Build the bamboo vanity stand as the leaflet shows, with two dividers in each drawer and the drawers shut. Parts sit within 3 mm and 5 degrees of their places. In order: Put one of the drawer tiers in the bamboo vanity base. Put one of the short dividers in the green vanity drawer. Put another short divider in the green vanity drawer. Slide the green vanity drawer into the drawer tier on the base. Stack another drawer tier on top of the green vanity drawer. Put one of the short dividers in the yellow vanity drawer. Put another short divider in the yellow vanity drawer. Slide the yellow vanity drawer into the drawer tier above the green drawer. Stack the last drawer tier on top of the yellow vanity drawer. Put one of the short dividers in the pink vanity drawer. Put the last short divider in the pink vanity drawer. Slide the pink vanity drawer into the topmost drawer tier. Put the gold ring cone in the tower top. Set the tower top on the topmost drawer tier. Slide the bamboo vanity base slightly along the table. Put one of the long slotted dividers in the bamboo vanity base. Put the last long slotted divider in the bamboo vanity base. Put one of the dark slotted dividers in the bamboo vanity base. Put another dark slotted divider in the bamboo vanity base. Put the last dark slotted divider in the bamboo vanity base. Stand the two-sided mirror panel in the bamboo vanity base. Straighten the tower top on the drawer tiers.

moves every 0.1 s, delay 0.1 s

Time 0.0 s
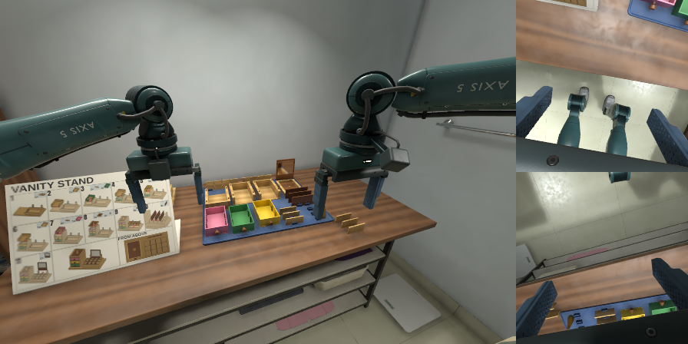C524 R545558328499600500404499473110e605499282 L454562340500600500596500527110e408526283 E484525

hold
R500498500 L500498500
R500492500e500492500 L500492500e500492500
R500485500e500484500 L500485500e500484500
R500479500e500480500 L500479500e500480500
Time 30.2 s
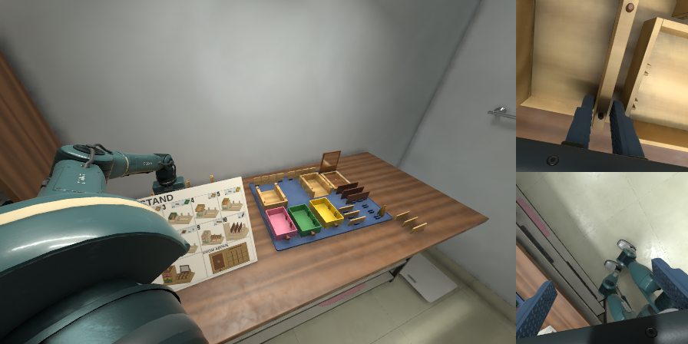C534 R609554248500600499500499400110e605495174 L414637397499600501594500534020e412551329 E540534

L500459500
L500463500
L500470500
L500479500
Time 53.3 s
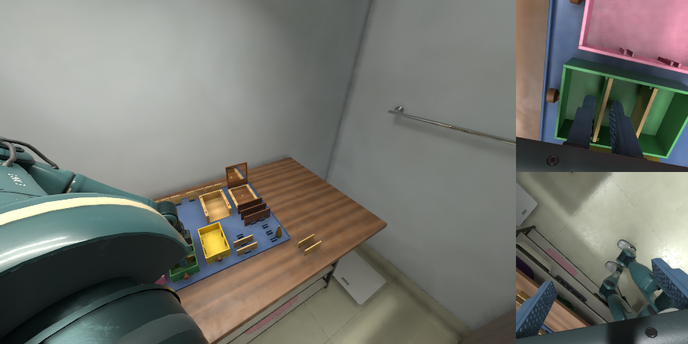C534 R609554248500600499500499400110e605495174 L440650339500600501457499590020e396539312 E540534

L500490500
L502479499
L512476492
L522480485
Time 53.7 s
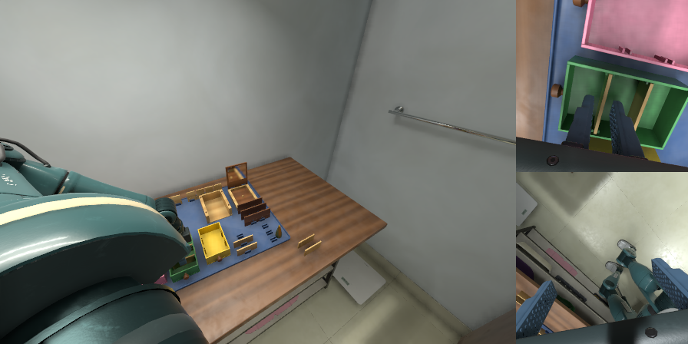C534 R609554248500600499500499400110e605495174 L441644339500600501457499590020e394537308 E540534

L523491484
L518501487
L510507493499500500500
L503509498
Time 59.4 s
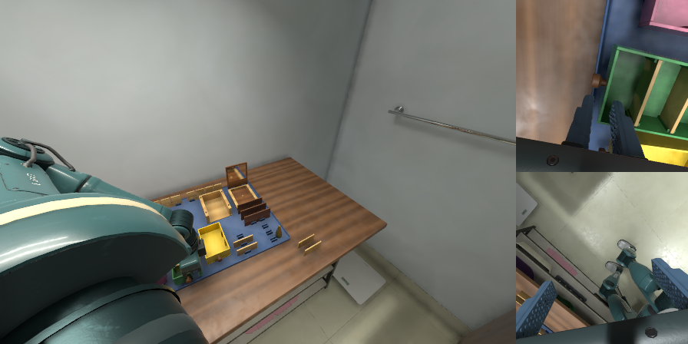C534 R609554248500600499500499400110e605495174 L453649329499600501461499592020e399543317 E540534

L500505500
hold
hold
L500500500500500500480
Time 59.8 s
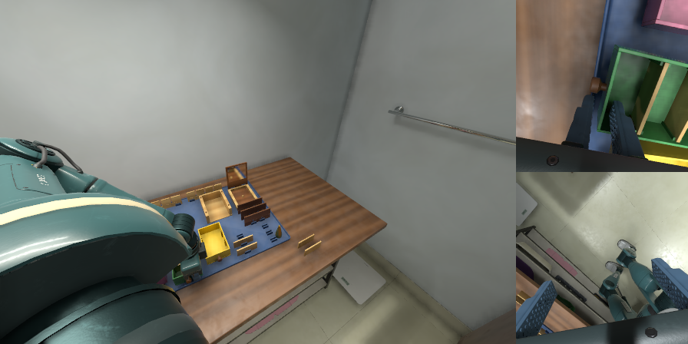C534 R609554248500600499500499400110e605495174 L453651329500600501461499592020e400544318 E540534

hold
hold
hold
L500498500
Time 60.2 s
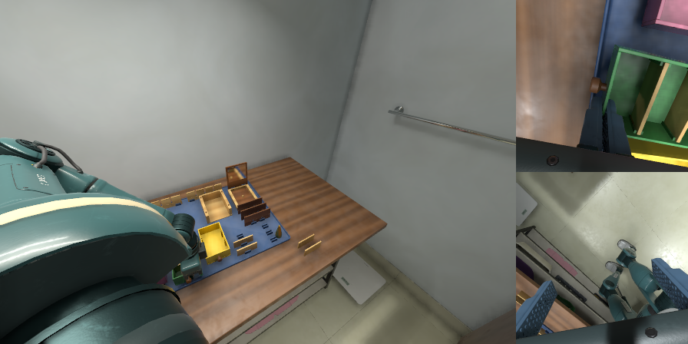C534 R609554248500600499500499400110e605495174 L453651329500600501461499592002e400544318 E540534

L500489500
L499477501
L496464504e482486475
L490455509
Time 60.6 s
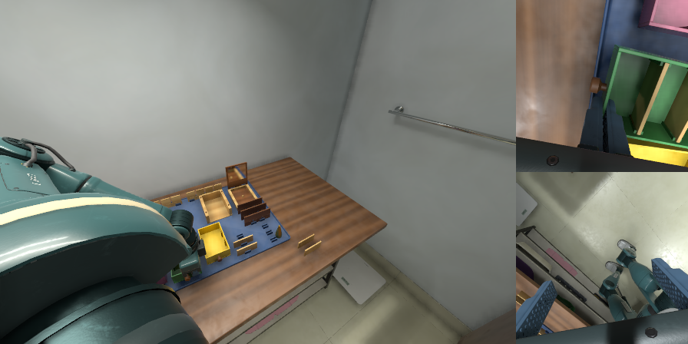C534 R609554248500600499500499400110e605495174 L452644330500600501461499592002e396540312 E540534

L480456517500499500500
L471464526500498500500
L464479534500498500500
L458492538500498500500e496498489
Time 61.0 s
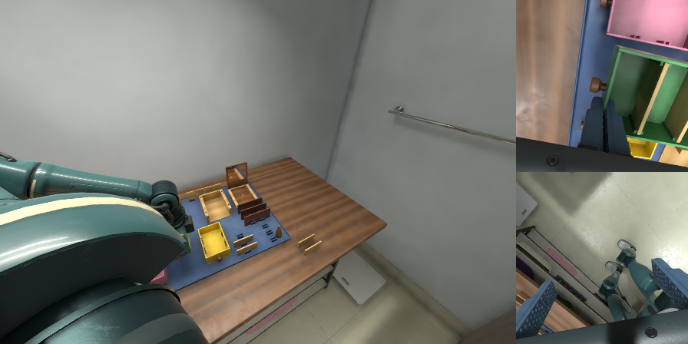C533 R609554248500600499500499400110e605495174 L442626339500600501459500591002e389533299 E540534

L456497540500497500500e497502494
L456497540500497501500e499503500
L456497540501498501500
L457497539501498501500
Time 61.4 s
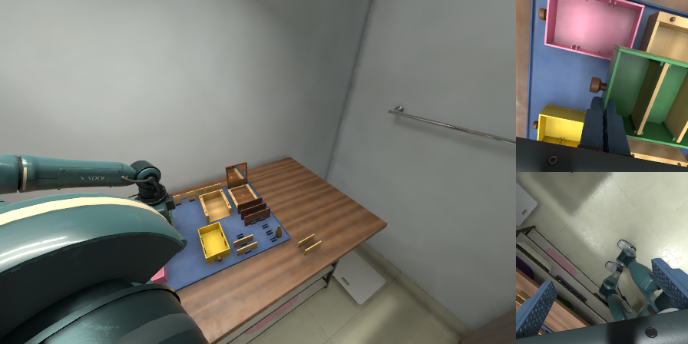C534 R609554248500600500500500400110e605495174 L423625356500600500456500590002e389535299 E540534

L457497539500498501500
L459497537500498500500
L464497532501498501500
L470497527501498501500
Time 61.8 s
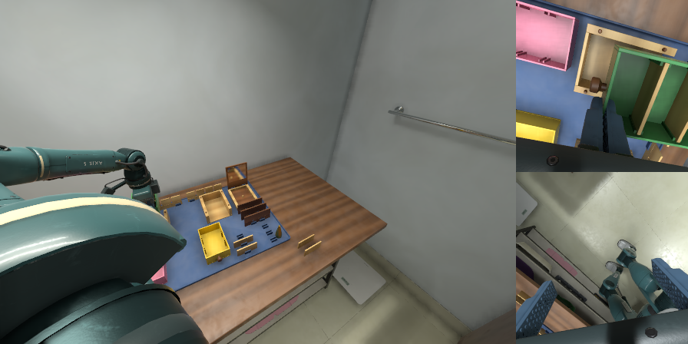C534 R609554248500600499500499400110e605495174 L405624373501600500453501588002e392538306 E540534

L478498520
L486499513
L493500506
L497500502
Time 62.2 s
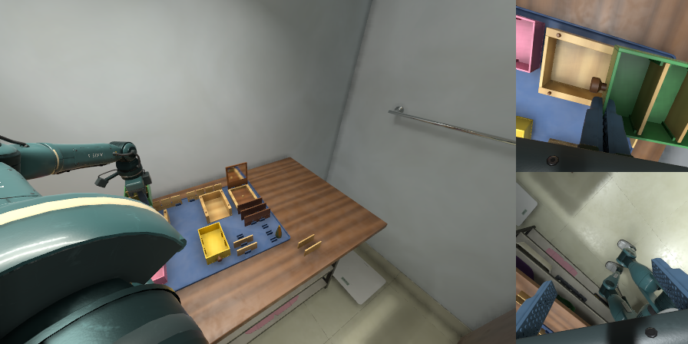C534 R609554248500600499500499400110e605495174 L397623381500600500452500588002e395540311 E540534

hold
L500500500500499500500
hold
hold
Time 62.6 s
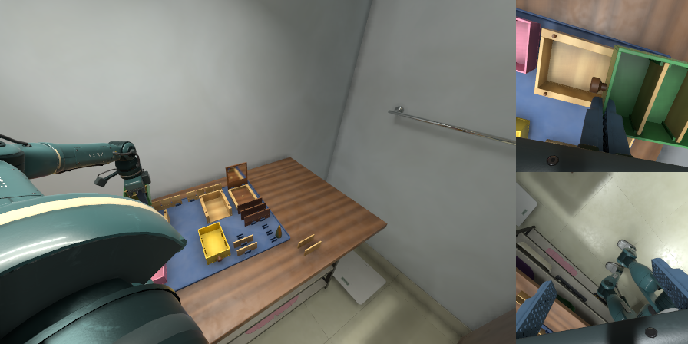C534 R609554248500600499500499400110e605495174 L396623381500600500451500587002e395540311 E540534

B496502500
B488504500
B479508500
L499499499 B471511500
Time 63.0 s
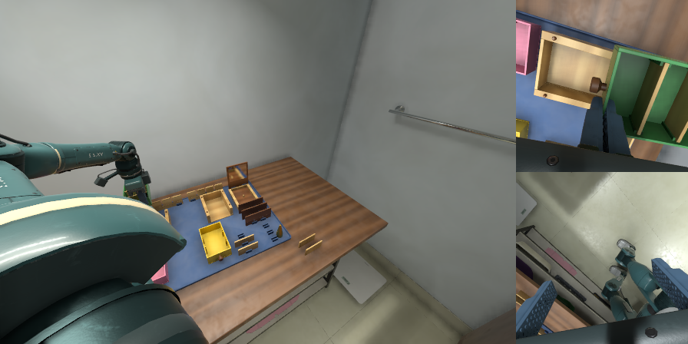C534 R609554248499600499500499400110e603495173 L396623381500600500451500587002e393540310 E540534

B463514500
B456516500
B451518500
B446520500
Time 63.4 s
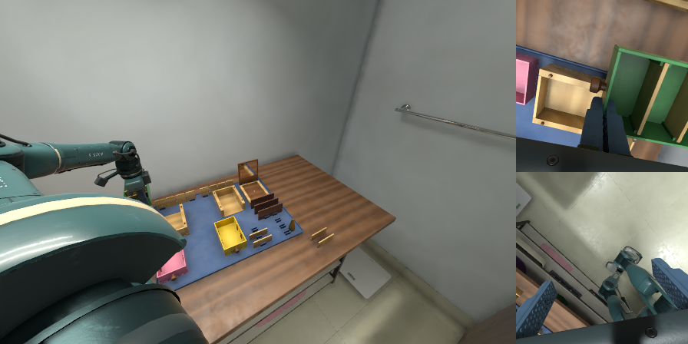C534 R609554248500600499500499400110e602495172 L396623381500600500451500587002e392540309 E540534

B442521500
B439522500
B437523500
B436524500
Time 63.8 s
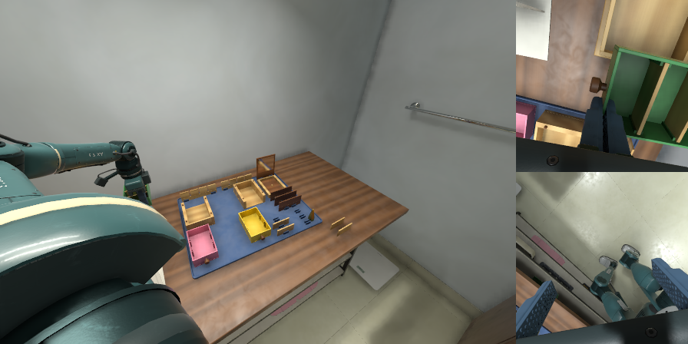C534 R609554248500600499500499400110e601495172 L396623381500600500451500587002e391540309 E540534

B437524500
B438523500
B441521500
B445520500
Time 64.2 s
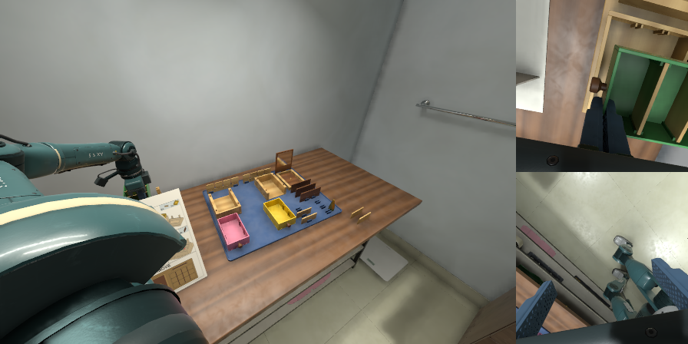C534 R609554248500600499500499400110e602495172 L396623381500600500451500587002e392540309 E540534

B450519500
B456517500
B463514500
B470511500
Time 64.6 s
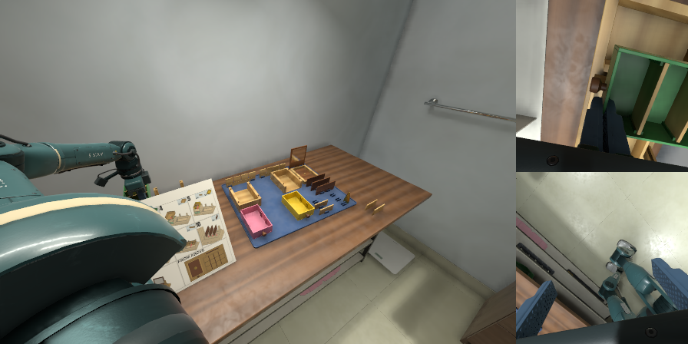C533 R609554248500600499500499400110e603495173 L397623381501600500451500587002e394540310 E540534

L501499500500500501500 B477508500
B485505500
hold
hold
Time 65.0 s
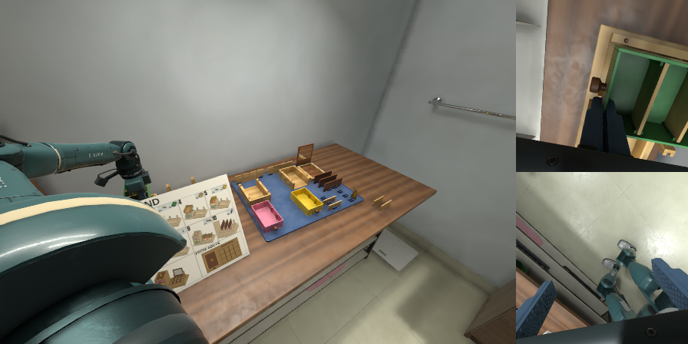C533 R609554248500600500500500400110e605495174 L397623381500600500451500587002e395540311 E540534

L501500501
hold
hold
hold
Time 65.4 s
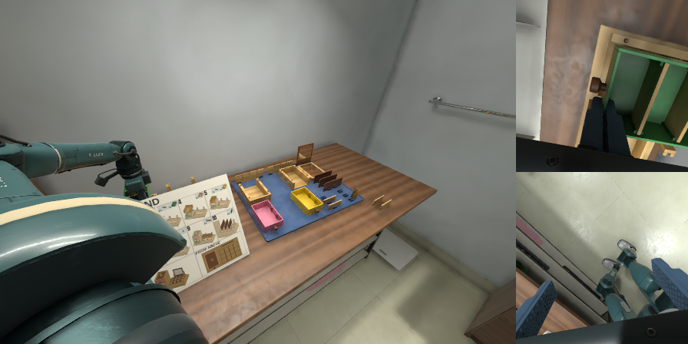C534 R609554248500600499500499400110e605495174 L396623381500600500451500587002e395540311 E540534

hold
L501510501
L501520501
L501522501
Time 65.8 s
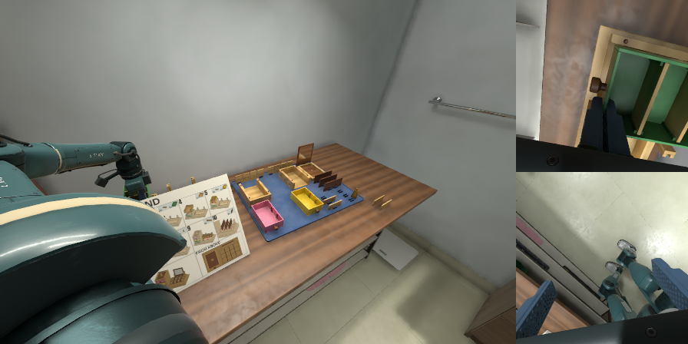C533 R609554248500600499500499400110e605495174 L397626381500600500451500587002e396541313 E540534

L501518501
L500509500
L500502500
L500500500500501500500
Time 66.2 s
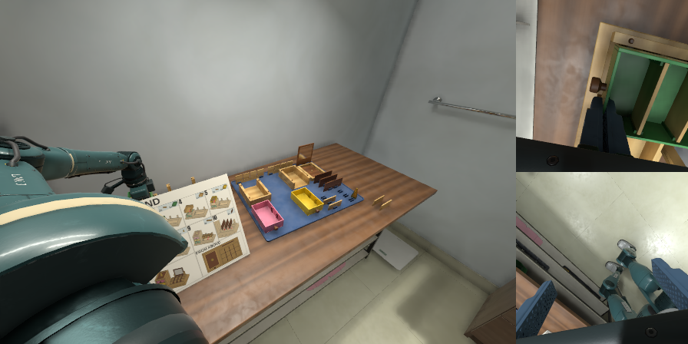C534 R609554248500600499500499400110e605495174 L397632381500600500451500587002e397542315 E540534

hold
hold
hold
L500501500
L501502500
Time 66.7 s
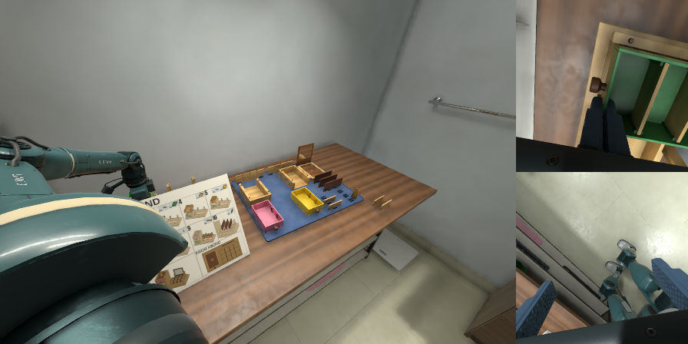C534 R609554248500600499500499400110e605495174 L397632381500600500452500588002e398542315 E540534

L501503500500499500500
L500503499
L500504499
L500505500
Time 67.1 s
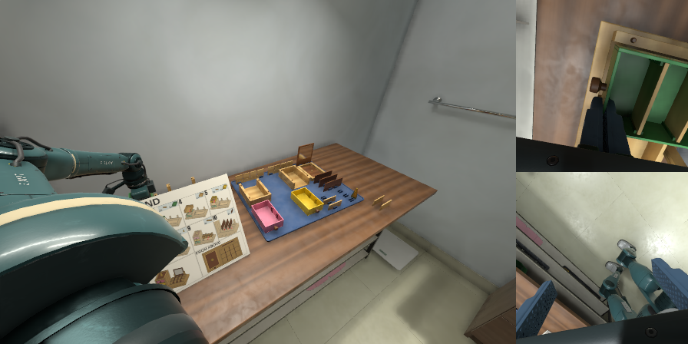C534 R609554248500600499500499400110e605495174 L397634381500600500451500587002e398542315 E540534

L500505500
L500505500
L500505500
L500505500
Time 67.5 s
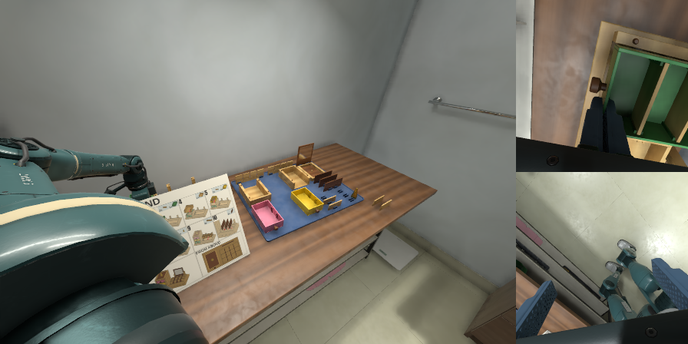C534 R609554248500600499500499400110e605495174 L397636381500600500451500587002e399543316 E540534

L500505500
L500505500
L500505500
L500505501
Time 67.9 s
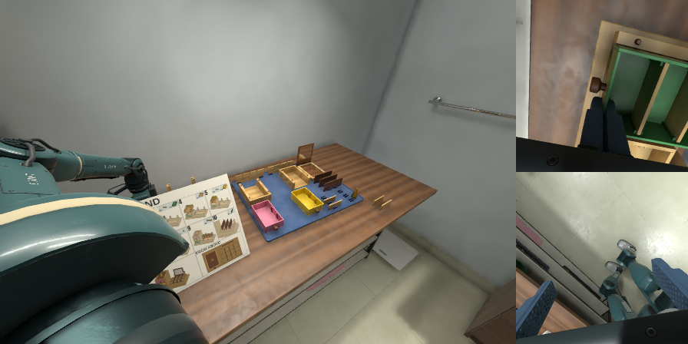C534 R609554248500600499500499400110e605495174 L397639381500600500451500587002e399543317 E540534

L500505500
L500506500
L500506500
L499505500
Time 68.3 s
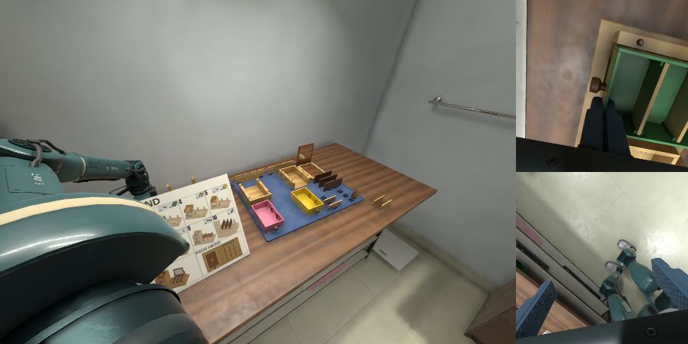C534 R609554248500600499500499400110e605495174 L397641381500600500451500587002e401544319 E540534

L499505500
L500505500
L500505501
L500505501
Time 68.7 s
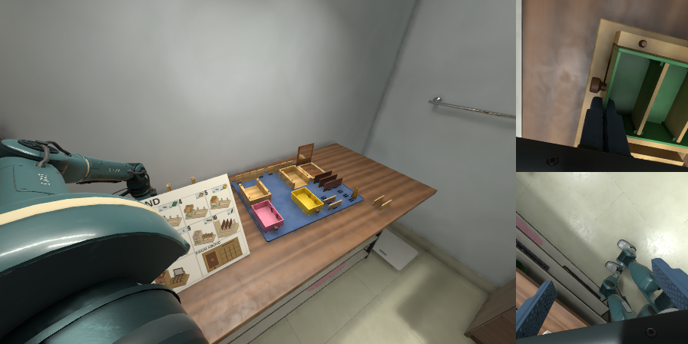C534 R609554248500600499500499400110e605495174 L397644381500600500451500587002e402545320 E540534

L500505500
L499505500
hold
hold
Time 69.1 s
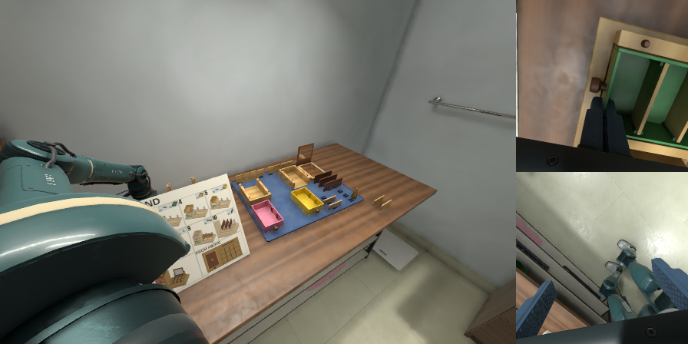C534 R609554248500600499500499400110e605495174 L397646382500600500451500587002e402546321 E540534

hold
L501500500500500500518
hold
L500500500
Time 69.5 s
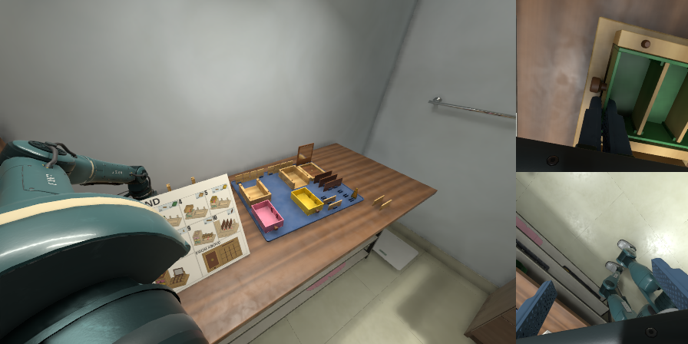C534 R609554248500600499500499400110e605495174 L397646382500600500451500587013e402546321 E540534

hold
hold
hold
L500494500
L500483500
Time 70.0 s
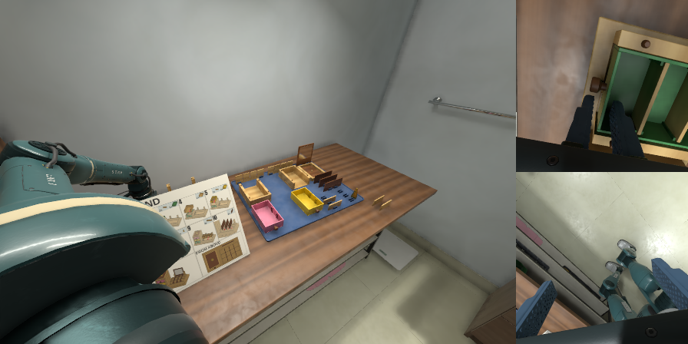C534 R609554248500600499500499400110e605495174 L397646381500600500451500587020e402546320 E540534

L505471502500503500500
L512462504500509500500
L525468510500519500500
L541487516500532500500
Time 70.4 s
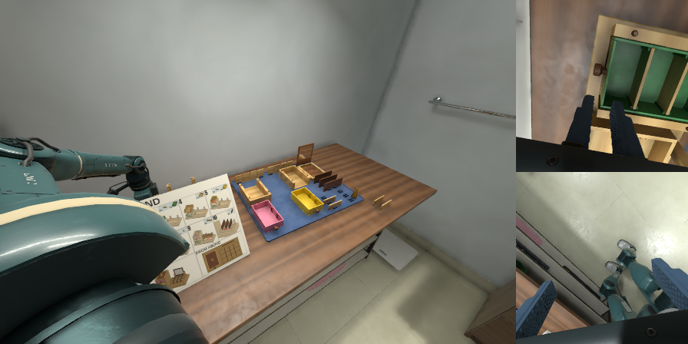C533 R609554248500600499500499400110e605495174 L401632383500600501460499592020e398542316 E540534

L548502519499537500500
L543509517499532500500
L532510513500525500500
L522508508500517500500
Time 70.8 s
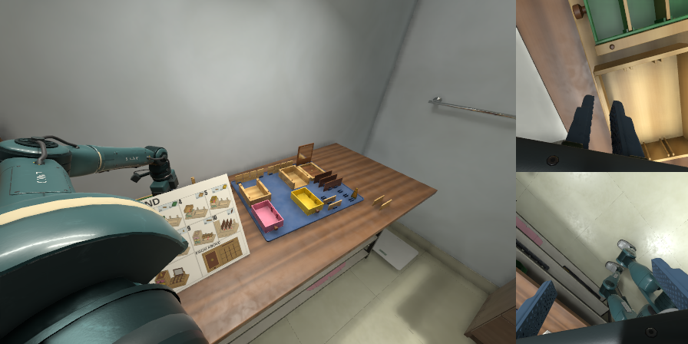C534 R609554248500600499500499400110e605495174 L420633390500600500509500600020e405546324 E540534

L513505505500510499500
L505503502
hold
hold
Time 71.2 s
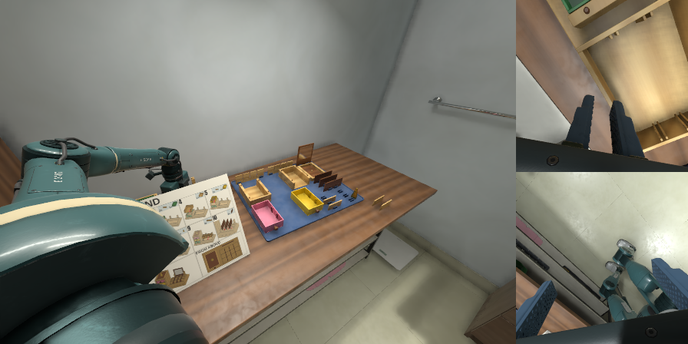C534 R609554248500600499500499400110e605495174 L424635392500600500522500598020e407548326 E540534

hold
B504498499
B513494497
B525489493
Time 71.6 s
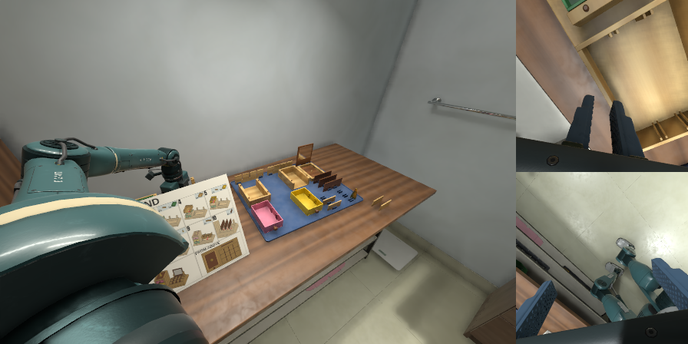C533 R609554248500600500500500400110e605495174 L425635392501600500521500598020e408548326 E540534

B537483489
L502500501500500501500 B546479487
B552477486
B553476485
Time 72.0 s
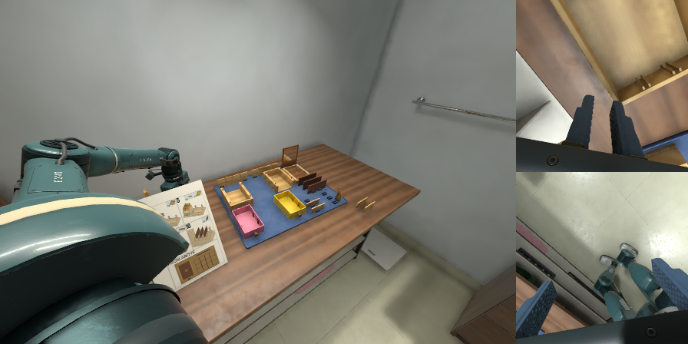C533 R609554248500600500500500400110e605495174 L424635392500600500521500598020e407548326 E540534

B550477486
B544480488
B535484490
B524489493
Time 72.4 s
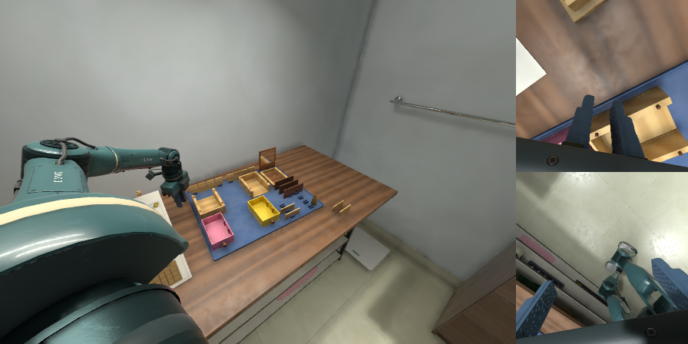C534 R609554248499600499500499400110e604495173 L424635392499600500521500598020e407548326 E540534

B511495497
B507499498
B516499496
B531497492
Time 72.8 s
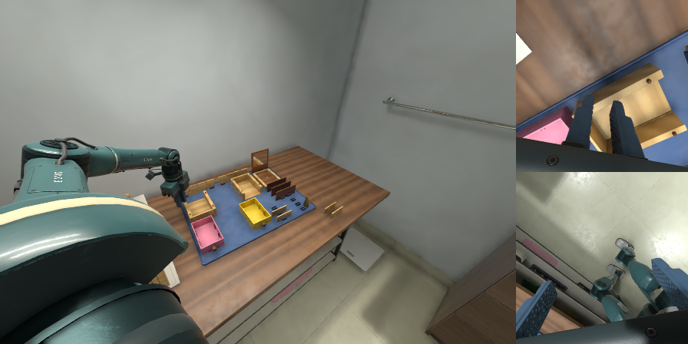C533 R609553248500600500500500400110e606495175 L425635392500600500521499598020e408548327 E540534

B544494489
B553493486
B558492485
B558492485
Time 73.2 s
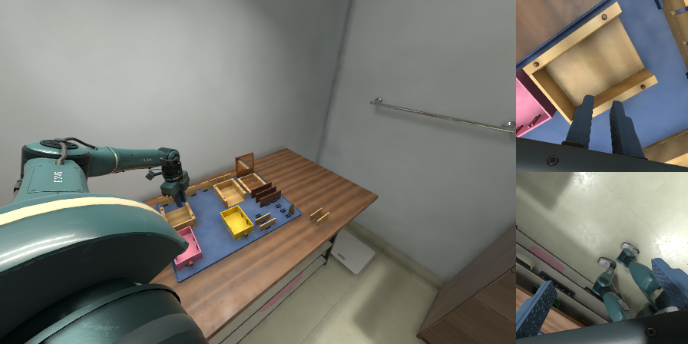C533 R609554248500600500500500400110e605495174 L424635392500600500521500598020e407548326 E540534

B554493486
B547494487
B536496490
B523497494
